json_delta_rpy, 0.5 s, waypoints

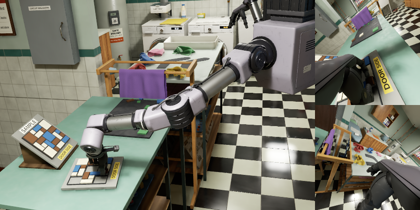R 611 -426 402, 0 0 -100, 100 0 0, 96, tips 15 -12 123, 26 105 124, 5 106 125, -16 106 122, -40 102 103. L 357 706 29, 0 0 -100, -86 51 0, 9, tips 15 -28 109, 22 -58 109, 5 -45 63, -12 -44 55, -28 -40 50. Base. Camera -704 1204 783, 74 -55 -39, -62 -78 -7

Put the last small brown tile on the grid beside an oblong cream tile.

{"right": {"position": {"x": 0.0, "y": 0.1, "z": 0.0}, "thumb": {"thumb_x": 0.0, "thumb_y": 0.1, "thumb_z": 0.0}}, "left": {"position": {"x": 1.9, "y": 0.4, "z": -2.0}, "rotation": {"roll": 4.7, "pitch": -3.8, "yaw": -0.1}, "grip": 0.00, "thumb": {"thumb_x": 1.2, "thumb_y": -7.0, "thumb_z": -2.6}, "index": {"index_x": 0.1, "index_y": 5.9, "index_z": -3.2}, "middle": {"middle_x": 0.0, "middle_y": 0.5, "middle_z": 0.7}, "ring": {"ring_x": 0.2, "ring_y": 0.8, "ring_z": 0.4}, "little": {"little_x": 0.3, "little_y": 0.3, "little_z": 0.2}}, "base": {"forward": 0.2, "left": 0.2, "turn_left": 0.0}}
